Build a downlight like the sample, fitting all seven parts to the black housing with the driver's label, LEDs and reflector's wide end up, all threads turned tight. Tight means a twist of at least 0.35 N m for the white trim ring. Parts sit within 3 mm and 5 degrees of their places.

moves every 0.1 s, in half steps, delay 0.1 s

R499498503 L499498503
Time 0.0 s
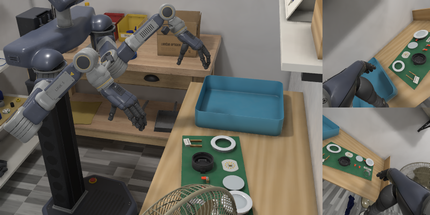C532 R471678511500600500594500466096t515488623i521606624m504606625r487607622l472604602e388676506 L531678613500600500406500534096t515512623i521394624m504394625r487393622l472396602e450672607

R499494503 L499494503
R497484503e502486499 L497484503e502486499
R497470503e500470500 L497470503e500470500
R497456503e502460499 L497458503e500460500
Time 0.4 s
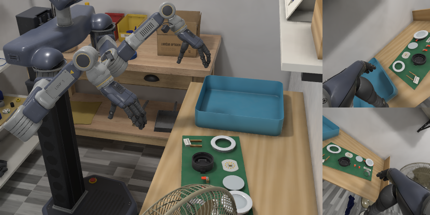C532 R471676511500600500594500466096t515488623i521606624m504606625r487607622l472604602e388675506 L532675613500600500406500534096t515512623i521394624m504394625r487393622l472396602e450671608

R497450503e506456499 L497452503e504456500
R500450504e504454500 L500450504e504454500
R499454503e502456499 L499454503e503456501
R499460503e502462499 L499462503e502462499
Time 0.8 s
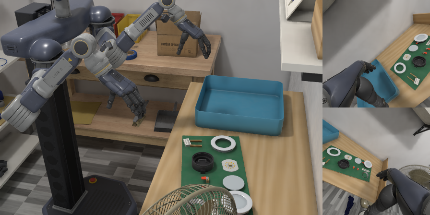C532 R471665511500600500594500466096t515488623i521606624m504606625r487607622l472604602e389665506 L531665613500600500406500534096t515512623i521394624m504394625r487393622l472396602e450661608

R499458503e502460499 L499460503e502462499
R499454503e502456499 L499456503e502458499
R497452503e502456499 L498454505e500456500
R497458503e502460499 L498458505e500458500
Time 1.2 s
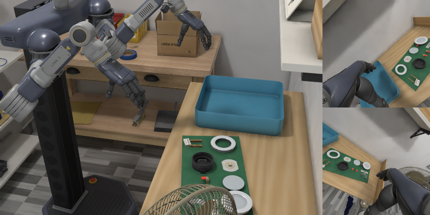C532 R471656511500600500594500466096t515488623i521606624m504606625r487607622l472604602e389656506 L531655613500600500406500534096t515512623i521394624m504394625r487393622l472396602e451652608

R499460503e500462500 L499460503e500462500
R499464503e500464500 L499464503e500464500
R499472503e498472501 L499474503e499472498
Re498486501 L497488503e497488499
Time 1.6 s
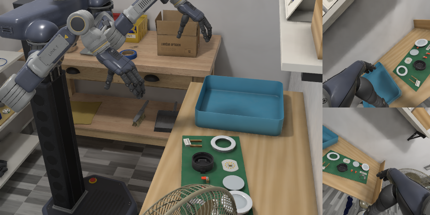C532 R471648511500600500594500466096t515488623i521606624m504606625r487607622l472604602e388647506 L532647613500600500406500534096t515512623i521394624m504394625r487393622l472396602e450643608

L497496503e500494500
hold
hold
hold
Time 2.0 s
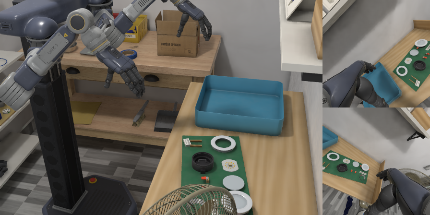C532 R471647511500600500594500466096t515488623i521606624m504606625r487607622l472604602e388646506 L531647613500600500406500534096t515512623i521394624m504394625r487393622l472396602e450641607

R502508514500494500500
R506524524500488500500
R513542534500482500500
R519554542500476500500
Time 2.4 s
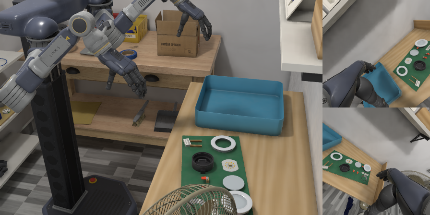C532 R473651514500600500596500471096t515488623i521606624m504606625r487607622l472604602e389648506 L531647613500600500406500534096t515512623i521394624m504394625r487393622l472396602e450641607

R523568551500470500500e511550506
R526580558499466498500e509556509
R528584562499464498500
R527584565500462500500
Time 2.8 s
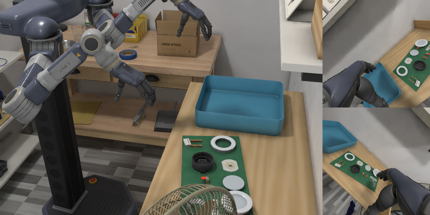C532 R478668525500600500600500495096t515488623i521606624m504606625r487607622l472604602e391659507 L531647613500600500406500534096t515512623i521394624m504394625r487393622l472396602e450641607

R526584563500462500500
R527580560499466498500
R524568553499470498500e514540516
R517556543500474500500
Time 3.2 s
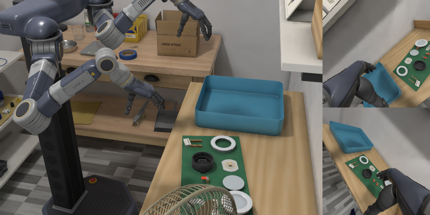C532 R485686538500600500598500522096t515488623i521606624m504606625r487607622l472604602e395672511 L531647613500600500406500534096t515512623i521394624m504394625r487393622l472396602e450641607

R511540530500482500500
R507524521500490500500
R503510512500496500500
hold
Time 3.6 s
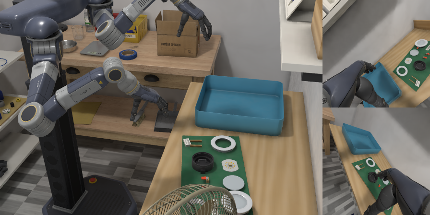C532 R487694544499600500594501534096t515488623i521606624m504606625r487607622l472604602e397676514 L531647613500600500406500534096t515512623i521394624m504394625r487393622l472396602e450641607

hold
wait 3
R498496505
hold
hold
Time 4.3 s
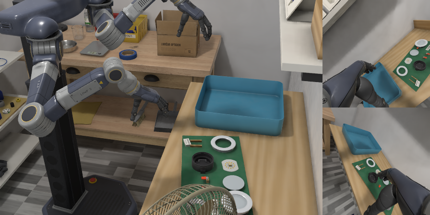C532 R487694544500600500594500533096t515488623i521606624m504606625r487607622l472604602e397677514 L531647613500600500406500534096t515512623i521394624m504394625r487393622l472396602e450641607

hold
B501497501
B505488503
B511476506
B517465509
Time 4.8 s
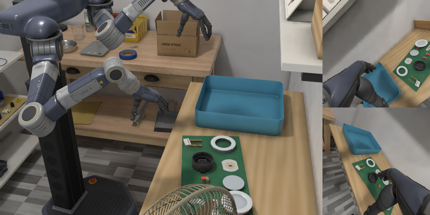C532 R488693543500600499594501534096t515488623i521606624m504606625r487607622l472604602e398677511 L531646613500600500406500534096t515512623i521394624m504394625r487393622l472396602e450641605

B521456511
B523450512
B524447513
B524448513
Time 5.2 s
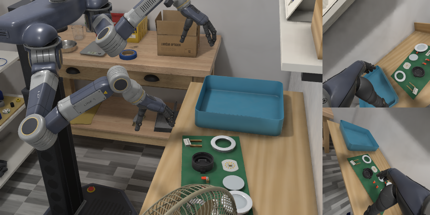C532 R493694525499600500593501537096t515488623i521606624m504606625r487607622l472604602e404677492 L535647596500600500405500531096t515512623i521394624m504394625r487393622l472396602e453641587

B523452512
B520459510
B515468508
B509480505
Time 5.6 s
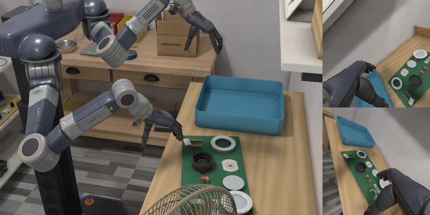C532 R499694505500600500592500540096t515488623i521606624m504606625r487607622l472604602e412677469 L538646577500600501404500527096t515512623i521394624m504394625r487393622l472396602e457641566

B504492502
B508497502
B519495505
B531492507
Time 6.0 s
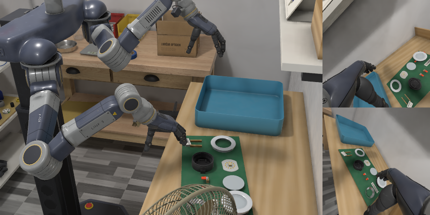C532 R501693501500600500591500541096t515488623i521606624m504606625r487607622l472604602e415676463 L539646574500600500404500526096t515512623i521394624m504394625r487393622l472396602e459641561

B536490508
B534490508
R499500498 B526492506
B512496503
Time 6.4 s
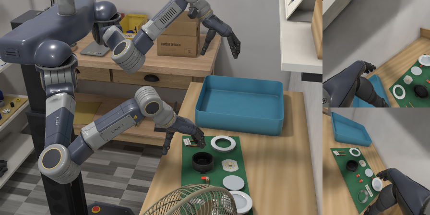C532 R518694495499600500590501543096t515488623i521606624m504606625r487607622l472604602e430677456 L554647568499600501403499524096t515512623i521394624m504394625r487393622l472396602e473641555

hold
hold
R495496504499500498500
hold
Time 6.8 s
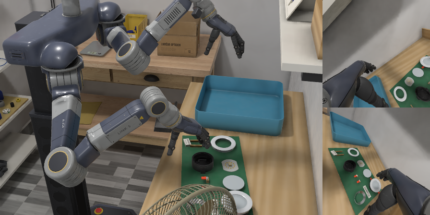C532 R518693495500600500590500544096t515488623i521606624m504606625r487607622l472604602e433677454 L554646569500600500403500523096t515512623i521394624m504394625r487393622l472396602e475641553

hold
hold
hold
hold
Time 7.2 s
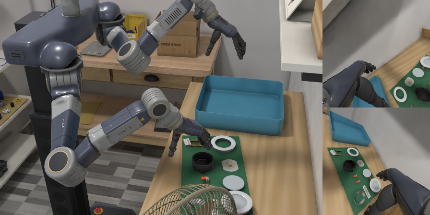C532 R520694494500600500590500544096t515488623i521606624m504606625r487607622l472604602e433677454 L557647568499600500403499523096t515512623i521394624m504394625r487393622l472396602e475641553

hold
hold
Ri499500500m500495500r500499500
Ri497500500m500471496r500482501l500495503
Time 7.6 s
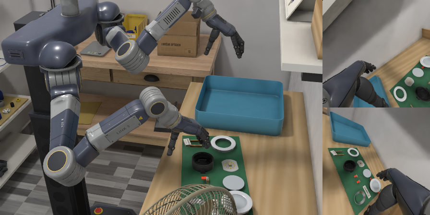C532 R519693494500600500590500544096t515488623i521606624m504606625r487607622l472604602e433677454 L555646568500600500403500523096t515512623i521394624m504394625r487393622l472396602e475641553

Ri495500500m501447477r501452490l503467506
Rm502448460r502438461l507440489
Ri497500500m502470456r502457450l507444460
Rm501490472r501484462l502472455
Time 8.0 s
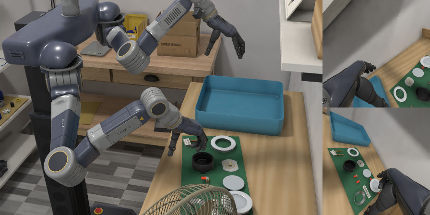C532 R519694494500600500590500544076t515488623i517604624m505554603r488556609l476568607e433677454 L556647568500600500403500523096t515512623i521394624m504394625r487393622l472396602e475641553

Rm500499489r501498481
Rm500499497l501500492
Rt500503501i500493502r500500496l501500496 L499500504
R500502506500508500500t500511501i500484501 L500504519
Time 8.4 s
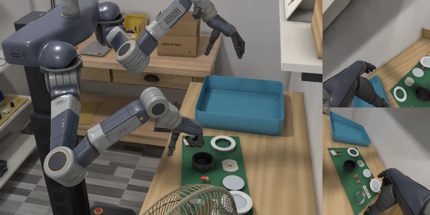C532 R519694494500600500590500544072t515488623i515605624m506544575r490540568l478539563e433677454 L556647568500600500403500523096t515512623i521394624m504394625r487393622l472396602e475641553

R502506508500518500500t500511501i500485501 L502510537
R506512513500526500500t500512500i500490499l500500499 L504516559
R511516515500534500500t500511500i500488500 L507522580
R514522517500544500500t500513500i500487500 L509528598e540502519
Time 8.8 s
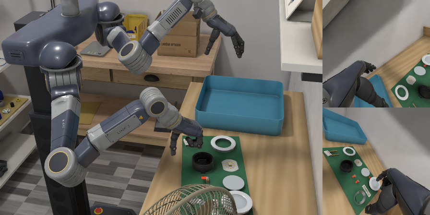C532 R520695495500600500594500533051t515500624i515588625m506543575r490540567l479539560e434678455 L556649575500600500403500523096t515512623i521394624m504394625r487393622l472396602e478642554

R514524517499550498500t500513500i500487500 L511532612e548494526
R512528519497556499500t500511500i500488500 L510532616
R514530518498558501500t500510500i500490500 L508532617
R517530520500560500500t500509500i500495500e548512525 L510532616
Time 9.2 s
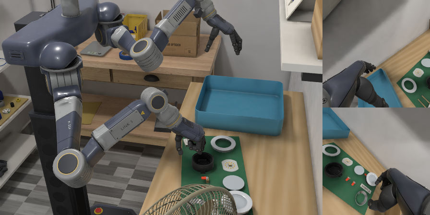C532 R523701498500600500600500496028t515515624i515573625m506543574r490540567l478539560e439682458 L559656598500600500403500524096t515512623i521394624m504394625r487393622l472396602e489642560

R517534520500560500500t500510500i500497500e554512531 L510534616
R515536520500560500500t500505499i500492498m500500499r500500499e558516536 L510532615
R514536518500560500500t500501500i500498500m500501500e560518542 L509532613
R516538518500560500500t500504499i500496499e559516546 L509528600
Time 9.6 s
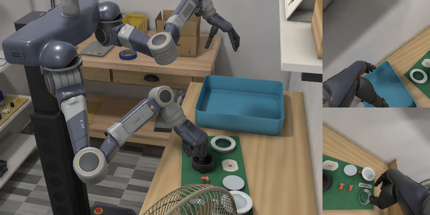C532 R527709502500600500588500453013t515526624i515565625m506543574r490540566l478539560e450685464 L561663623500600500403500524096t515512623i521394624m504394625r487393622l472396602e503641572

R517540520498560501500t501514497i502489497m500500498r500501498l500500498e558516551 L506522584
R514544518498560501500t500501500i500499500m500499500r501500500l501500500e554516556 L503516560
R514546518499560498500i499506501m500500501r500500501e548516558 L500510538
R516550516499560498500t499494502l500500501 L500504519
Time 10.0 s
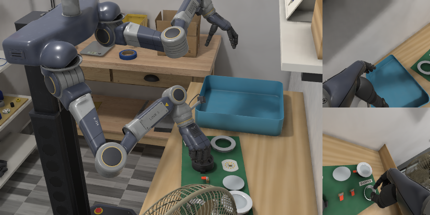C532 R531718506500600500558500419001t516534623i517557623m506543573r490540565l479539559e462689475 L563668641500600500403500524096t515512623i521394624m504394625r487393622l472396602e512641585

R516554516500558500500
R513558515500554500500
R511562513500548500500
R510558511500538500500
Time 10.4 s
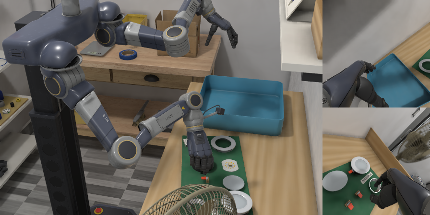C532 R535730510500600500518500402012t515528625i515566625m506544575r490540566l478539560e470692489 L564669644500600500403500524096t515512623i521394624m504394625r487393622l472396602e513641587

R507554508499530498500e517502534
R504542505499518498500
R501528502500508500500
R497514499
